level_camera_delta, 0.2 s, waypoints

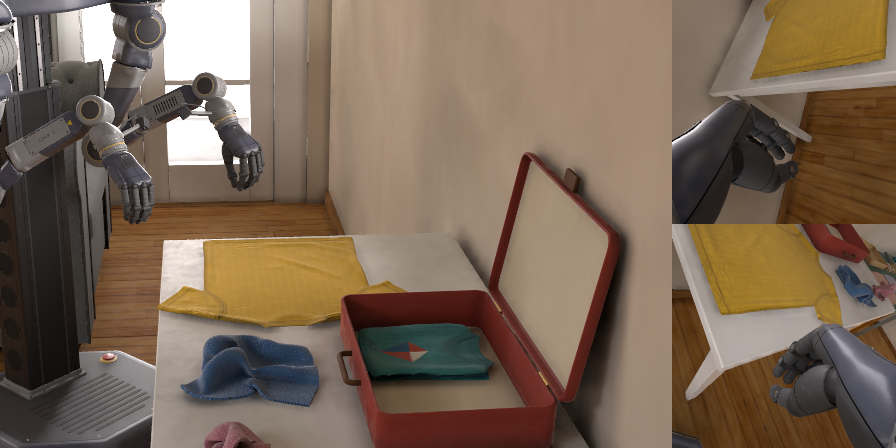R -407 785 2129, 0 100 0, 73 0 -68, 8, tips 15 35 125, 21 58 125, 4 58 126, -12 59 122, -28 61 109. L -213 784 2351, 0 100 1, -73 0 68, 8, tips 15 -35 124, 21 -58 126, 4 -58 125, -12 -59 122, -28 -61 109. Base. Camera 858, 1 35 94, 100 -2 0

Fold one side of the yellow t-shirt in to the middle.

R502500502500500500499t500500500i500500500m500500500r500500499l500501500 L502501502500500500501t500500500i500500500m500500500r500500500l500501500 B500497504
